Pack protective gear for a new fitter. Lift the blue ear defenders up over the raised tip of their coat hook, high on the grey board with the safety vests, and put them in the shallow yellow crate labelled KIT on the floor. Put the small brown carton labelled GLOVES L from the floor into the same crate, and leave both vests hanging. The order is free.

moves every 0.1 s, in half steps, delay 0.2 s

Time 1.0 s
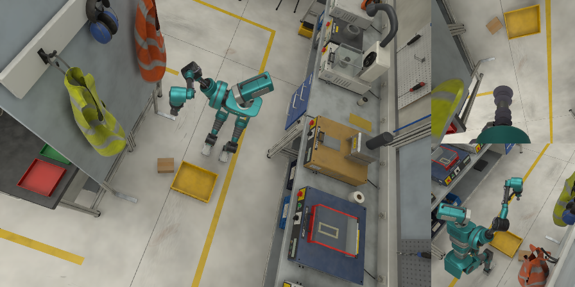C566 R498773401500600500595500469040e515762462

hold
R493488507495504507500
R483470519487510520500
R477458531481514527500
R476456535481514529500
R474456536481514529500
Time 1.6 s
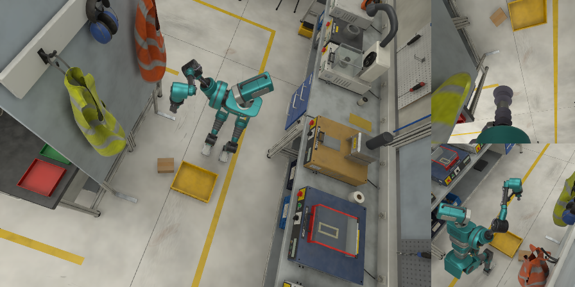C566 R495767404487599492592509462040e516760468

R471454538481514529500
R471454540481514529500
R471454540481514529500
R471452540481514529500
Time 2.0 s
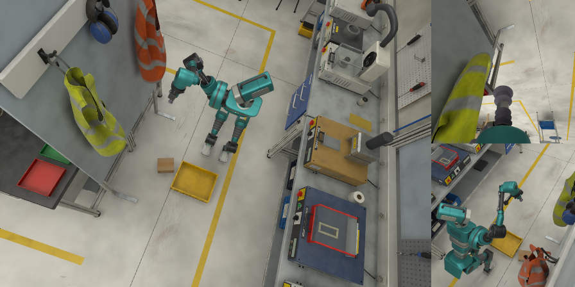C566 R489757413464591480584522451040e517760478

R471452542481514529500
R468454543479516529500
R468454543479514527500
R468454543481514527500
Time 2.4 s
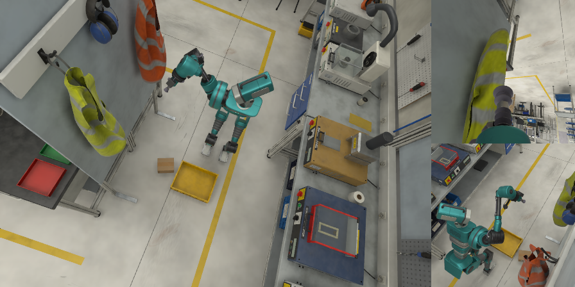C566 R483748421445579473574530440040e518760485

R468454543481514529500
R466454545479514529500
R464454545479514529500
R462456544481516529500
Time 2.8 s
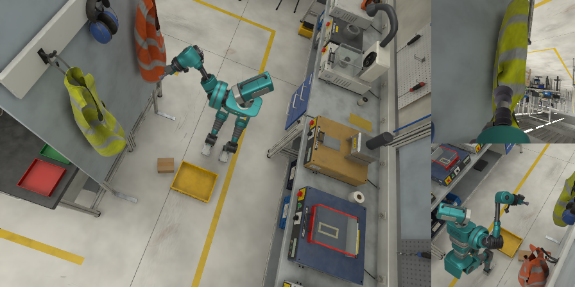C566 R476738431427561469560534427040e517763493

R464456543481516529500
R462458542481514529500
R458458544479514529500
R456460543479514529500
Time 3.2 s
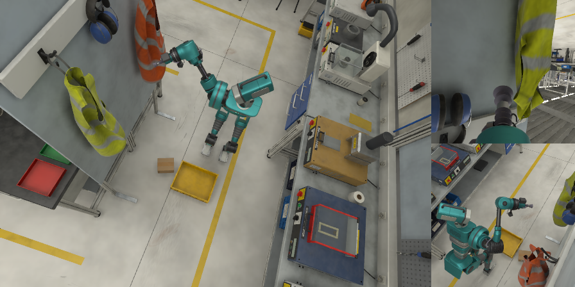C566 R467727442411536471541533415040e515767500

R457462541481514529500
R467472529487512520500
R486488512492506509500
hold
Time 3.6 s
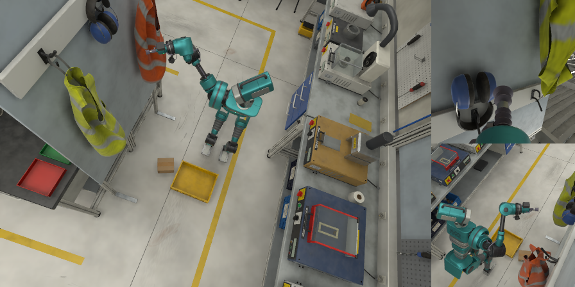C566 R458719450404514476527527408040e512771502

hold
R495500503500500502500
R477488516492506511500
R459478530482512521500
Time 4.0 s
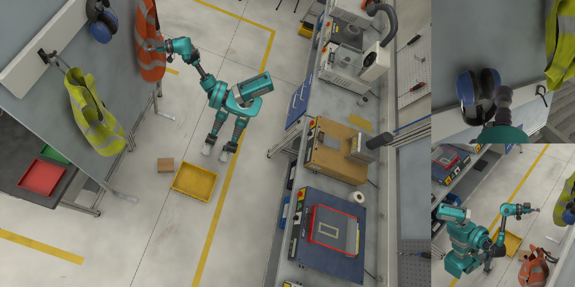C566 R457719451403512477526526407040e512772503

R449472536479512527500
R445472537479514529500
R447472536479514529500
R448474532479514529500
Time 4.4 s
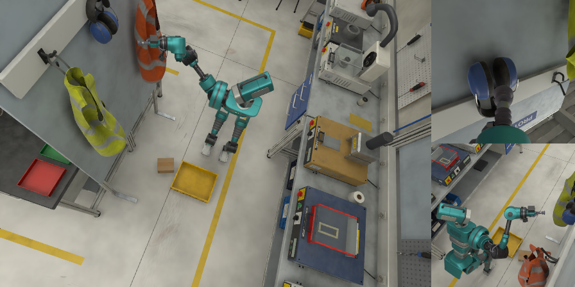C566 R449714457401494484515518403040e509775503

R451476526481512527500
R452480520484510524460
R460484511489506514500
R465488502
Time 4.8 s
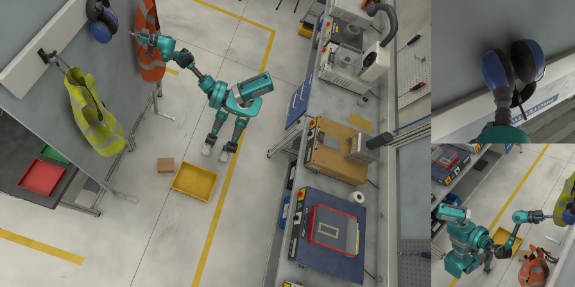C566 R436708464404471497502503400040e503780500

R472490499
R478492498
R488494500
R496498501
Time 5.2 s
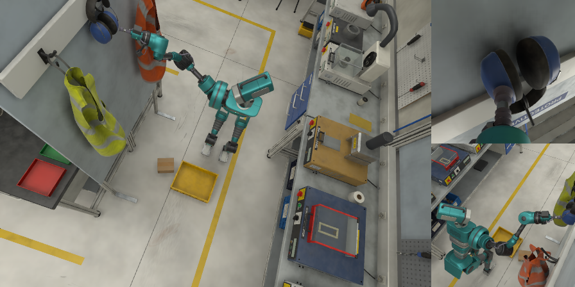C566 R430706464405469499501502400000e503778496

hold
hold
hold
R504492499500502502500
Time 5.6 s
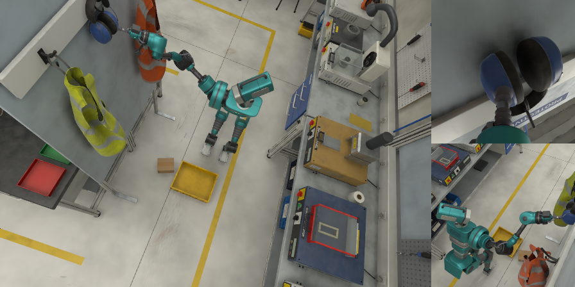C566 R429705464405469498501502400000e503778495

R512482498
R519468497501500504500
R525458494503500509500
R532458489502500511500
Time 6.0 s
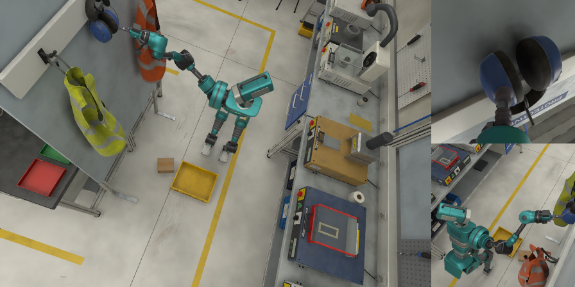C566 R431701464405468498501502400000e505775494

R541462487502500512500
R554472483504500515500
R564482480504500515500
R573492478505498509500
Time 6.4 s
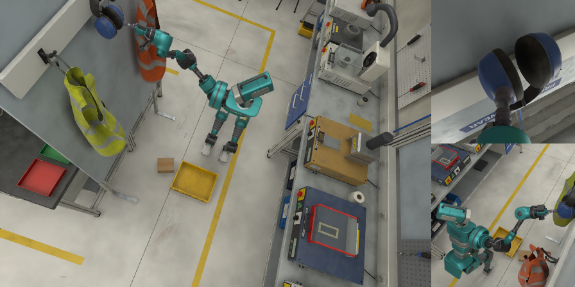C566 R440694461409460497501505400000e507772494

R578500472506496503500
R579502467504496499500e519490519
R571506461505494497500e522484512
R564508454505492495500
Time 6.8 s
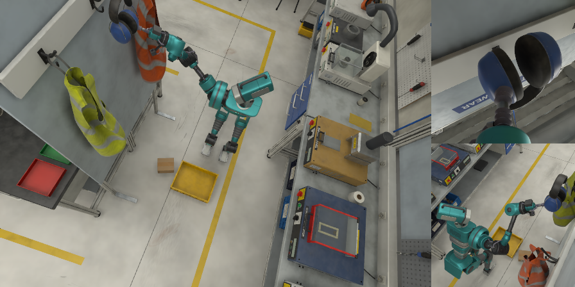C566 R455693456410457494502509400000e509772498

R559510451506492491500
R553512448506492489500
R547514447506490489500e508484479
R541514448506490487500e504486474
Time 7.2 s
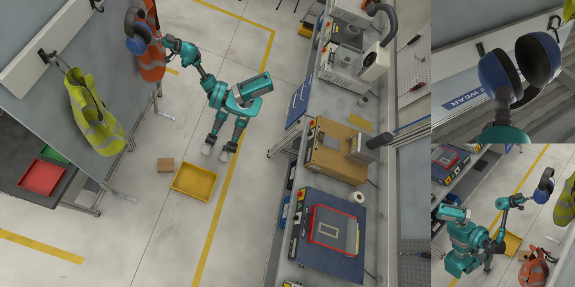C566 R470696444408464486510513401000e515767498

R537516447508492487500e505484472
R537514449506492487500e503486470
R532514455504492487500e501488468
R517508472503496492500e499494480
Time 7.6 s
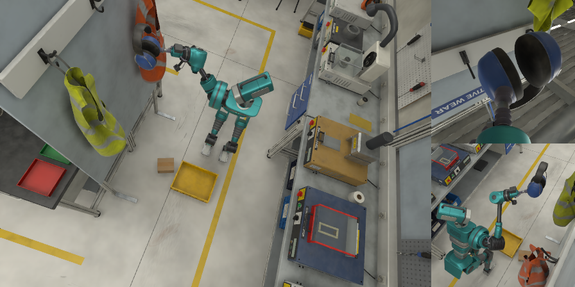C566 R478699434406473479517517403000e515765494

R506502491
hold
hold
hold
R500504500
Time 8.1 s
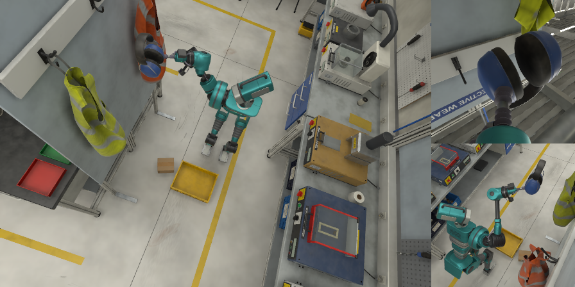C566 R481701429405478476521518404000e515763489

R498510498e498512498
R499518496e499520494
R498524498e497528493
R500528500e497534495
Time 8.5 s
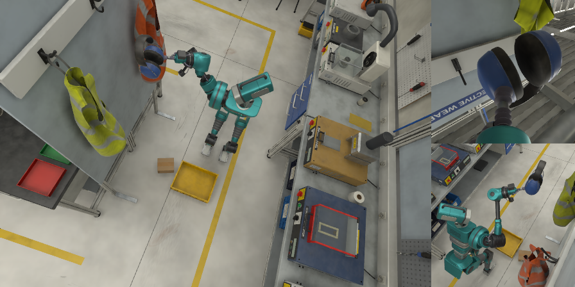C566 R481703428405479476521518404000e515765489

R500536500e497540495
R500542500e494544497
R500548500e490548500
R500550500e489548502
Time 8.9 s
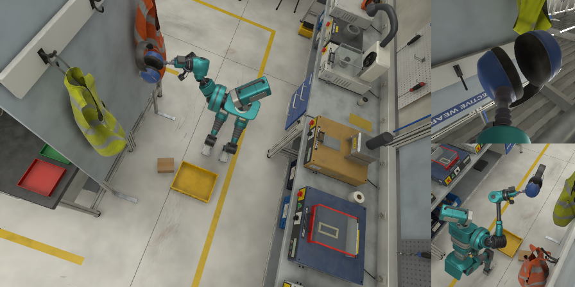C566 R481712428405478476520518404000e514774488

R500544500500500500500e492544499
R500538500e494540497
R500538500e494540497
R500540500e494542497
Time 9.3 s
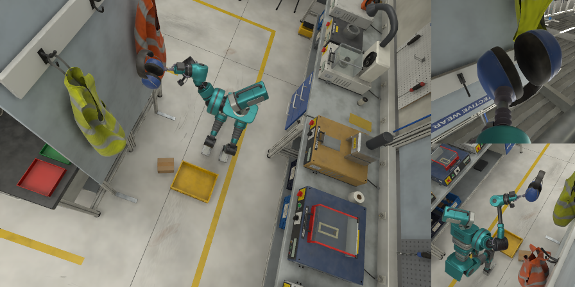C566 R481722428405479476521518404000e512784488

R500540500e494542497
R500538498e496540497
R500536500e497540495
R500540500e495542495
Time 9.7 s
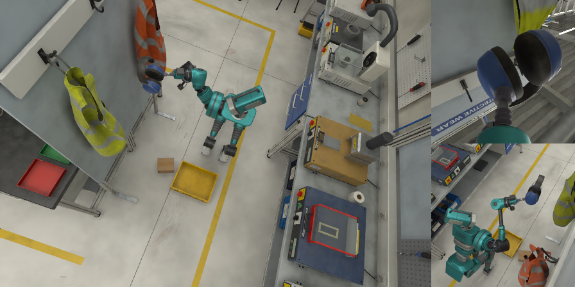C566 R481731428405479476521518404000e511793487

R500540500e495544495
R500538500e497542493
R500540498e495544493
R500540498e495544493
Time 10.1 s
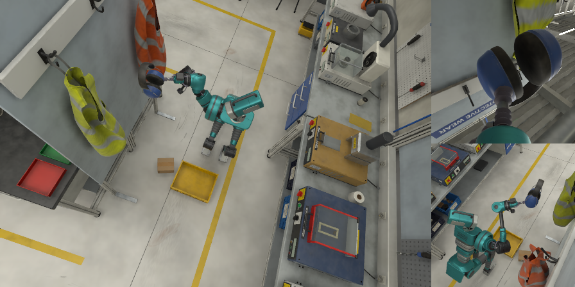C566 R481740428405479476521518404000e510803486

R498538500e495544493
R500538500e495544493
R500538500e497544493
R500540500e495546493
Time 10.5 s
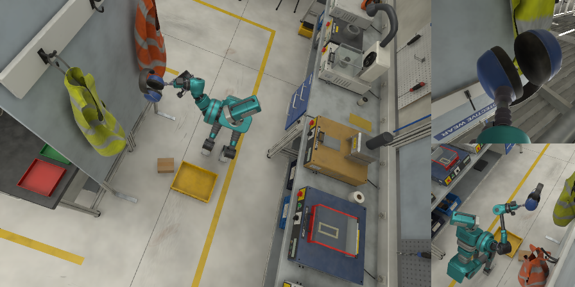C566 R481749427405479476521518404000e509812485

R500540500e495546491
R500540500e495546491
R500538500e497546491
R500540500e497546491
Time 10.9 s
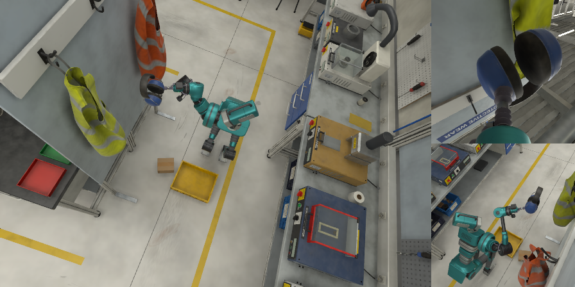C566 R481757427405479476521518404000e508820484

R502540500e497546491
R500540500e497546491
R500538502e497546491
R502538502e497546491
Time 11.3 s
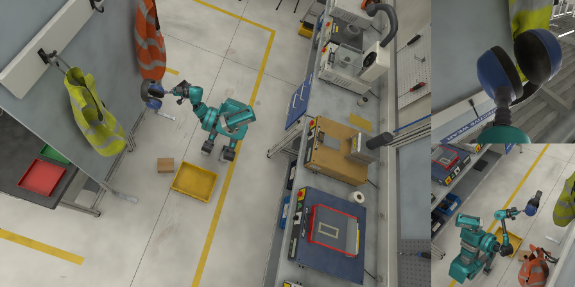C566 R481767427405479476521518404000e508833482

R502536502e497544491
R500534502e497544491
R501538504e497546493
R503540505e495546495
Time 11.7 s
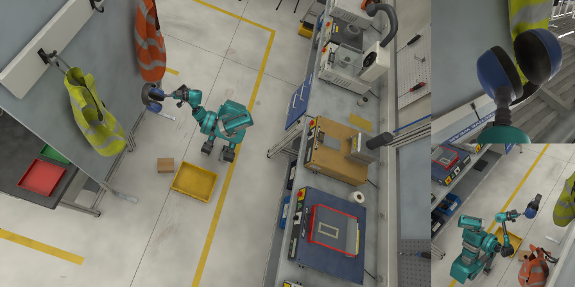C566 R481775428405479476521518404000e507843480

R501538504e494544497
R502534502498500502500e496540497
R500530502e499536496
R499524504e498528498
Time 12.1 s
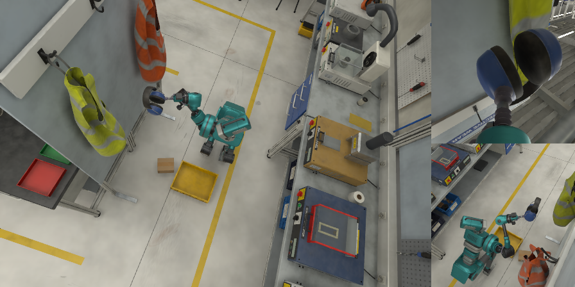C566 R481784429405478476521518404000e506852479

R502516502e498518500
R502510500
hold
hold
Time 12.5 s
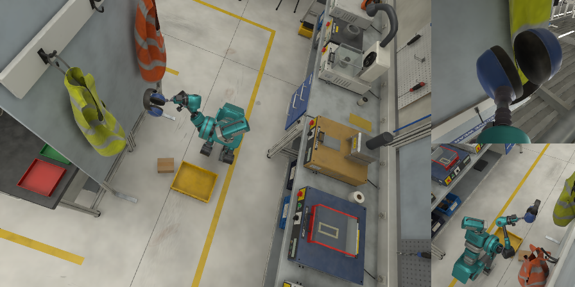C566 R481788429405478476521518404000e506857479

hold
R493534483502496498500
R485566467503490494500
R479580458503490492500
R483582459504490490500
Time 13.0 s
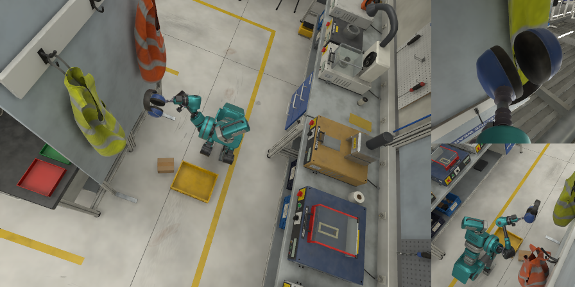C566 R481791428406479474522518404000e504858479

R483588457504488488500
R483590455504488490500
R484592453504488490500
R483596455506486489500
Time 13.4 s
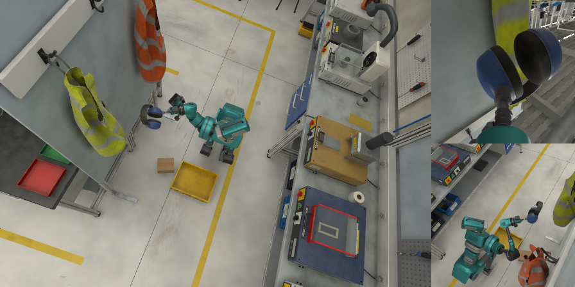C566 R476812417407488465533519407000e494871478

R485596455504486488500
R486596453504488488500
R488596453504488487500
R489596456504486487500
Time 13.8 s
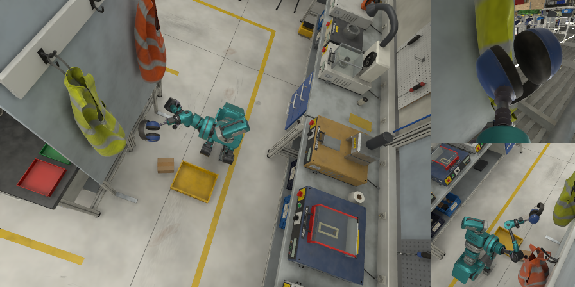C566 R473833407411497455544519412000e486883475

R493596456504486487500
R493598454504486487500
R495596455504488487500
R497596457504488487500
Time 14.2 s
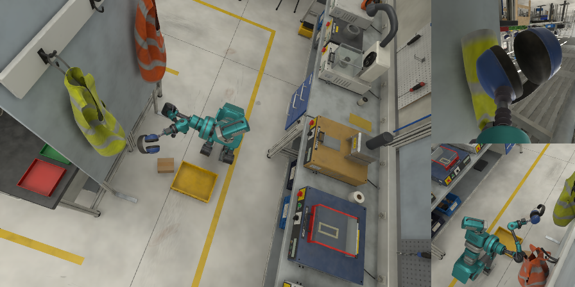C566 R471855397416508446554517418000e482896472

R499598457504486487500
R501600458503486484500
R505598460505488485500
R508598463505488485500
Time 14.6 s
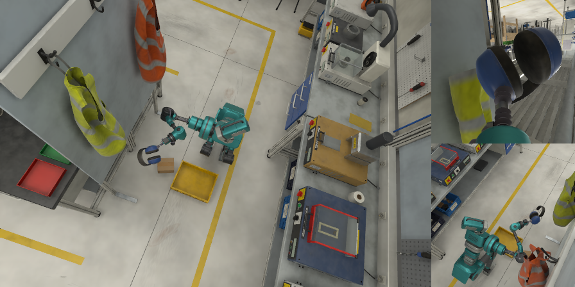C566 R470877387423519439564513424000e480909470

R512600465505488485500
R514600466505488485500
R519600469505486485500
R523602473505486485500
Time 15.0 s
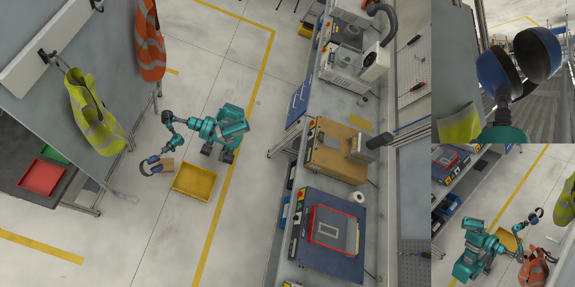C566 R472897380431530434571509430000e480916470

R528600478507488485500
R532600481507488485500
R537598486507486485500e507524507
R540598492507486485500e507522507
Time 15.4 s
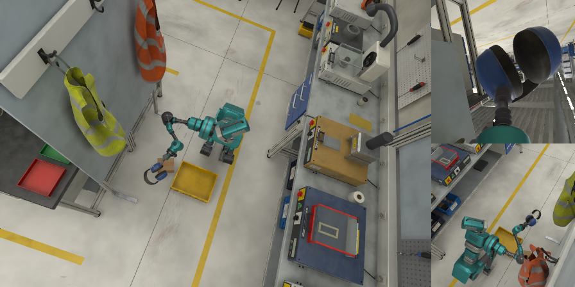C566 R478922373443542429579502438000e482924471

R545596497509486483500e507524507
R549596500509486483500
R552592503509486485500
R554590505509486485500
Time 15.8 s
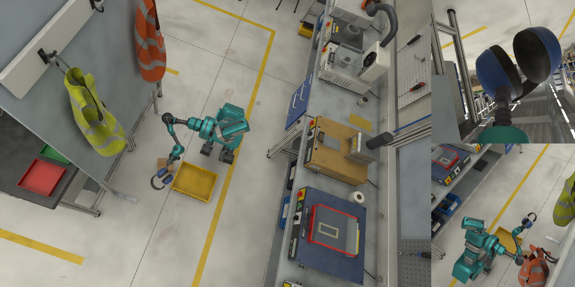C566 R487944372457553427585496447000e483930473

R558588508511486486500
R560588508511486486500
R561586508511486486500
R565586509513486486500
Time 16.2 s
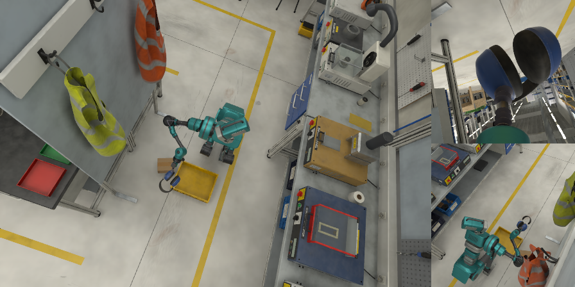C566 R499964373471562427589490456000e488941473

R565584511513486486500
R567584511513486486500e527542496
R567582511513486486500
R567580511512486488500
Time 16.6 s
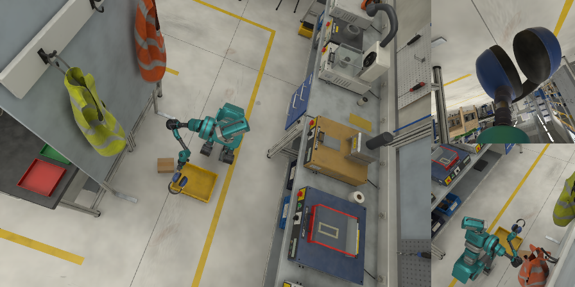C566 R514984375486572432592484464000e494952472

R569580512514486488500
R569580512514486488500
R569580514514486488500
R568578515512486488500
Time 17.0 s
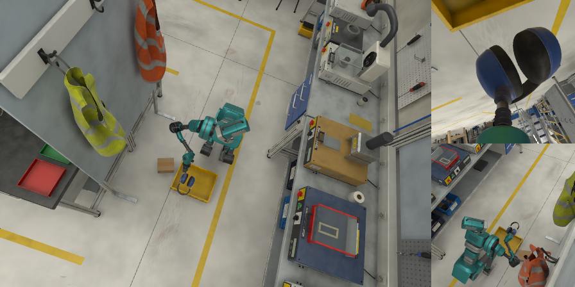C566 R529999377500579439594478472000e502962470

R569576514512486488500e529530485
R567574513514486488500
R564570515514488490500
R562568515512488490500
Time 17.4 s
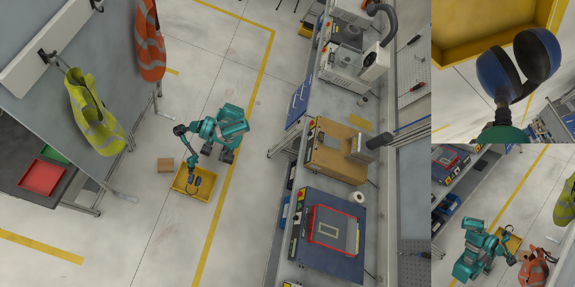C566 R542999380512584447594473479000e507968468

R559564512510488491500
R553556511510488491500
R531532507
hold
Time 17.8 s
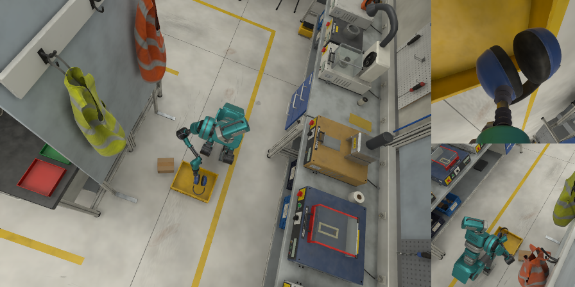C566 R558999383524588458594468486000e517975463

R500498502500500500500
hold
R500504500
R504532503498502498500
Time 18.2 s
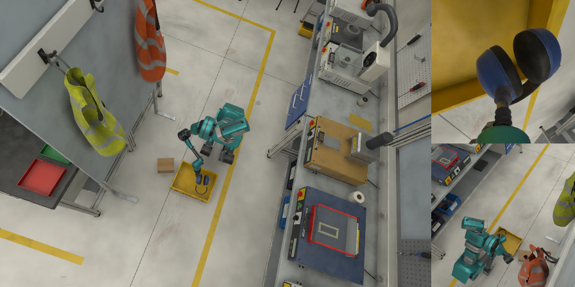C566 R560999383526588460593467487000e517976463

R507562505499504496500
R505578505
R504578503500502498500
R502570502
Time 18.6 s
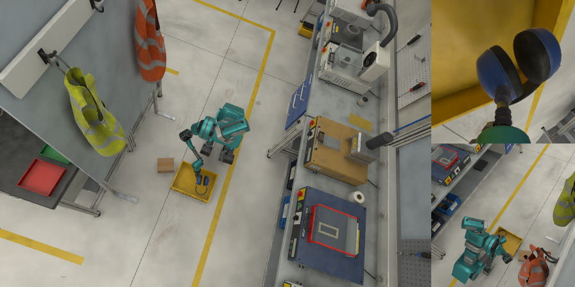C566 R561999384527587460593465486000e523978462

R500562502
R498552500
R500542500
R500530502
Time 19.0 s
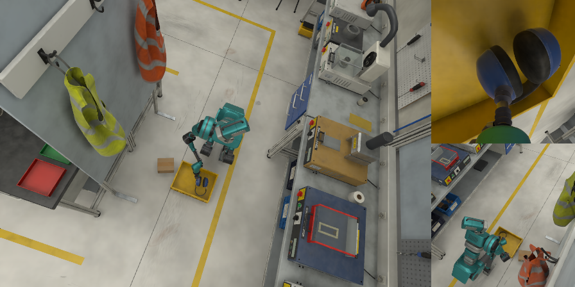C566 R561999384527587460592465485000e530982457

R500518500
hold
R498504502500500500530
R498504502
